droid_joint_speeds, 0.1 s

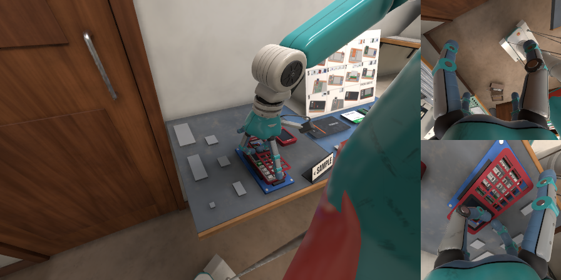R joints 35 77 -78 128 54 -63 1, 246 -344 857, -4 1 -100, 40 91 0, 5, tips 0 -9 112, 90 0 113, 0 9 112, -90 0 114. L joints 85 54 -58 99 -81 104 -25, 452 200 1199, 0 0 -100, 0 -100 0, 126, tips 0 73 123, 73 0 123, 0 -73 123, -73 0 123. Torso joints 563. Base. Head -45 43. Camera 135 -58 1162, 52 -52 -68, -71 -71 0

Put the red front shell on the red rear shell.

[-0.07, -0.11, -0.03, -0.13, -0.10, 0.05, 0.00, 1.00, 0.000, 0.000, 0.000, 0.000, 0.000, 0.000, 0.000, 0.000, 0.000, 0.000, 0.000, 0.000, 0.00, 0.00, 0.00, 0.00, 0.00, 0.00, 0.00, 0.00, 0.000, 0.000, 0.000, 0.000, 0.000, 0.000, 0.000, 0.000, 0.000, 0.000, 0.000, 0.000, 0.000, 0.000, 0.000, 0.00, 0.00, 0.00]
